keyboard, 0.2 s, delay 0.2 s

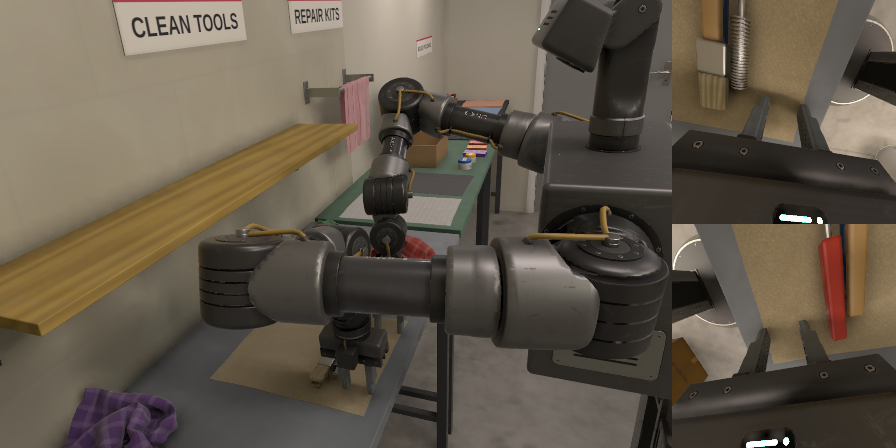R 68 618 906, -4 99 -10, -93 0 38, 39. L -5 618 728, 4 99 9, 93 0 -37, 37. Base. Camera 637, -3 38 92, 100 8 0

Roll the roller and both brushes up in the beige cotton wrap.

R> f3 L> d1 f2
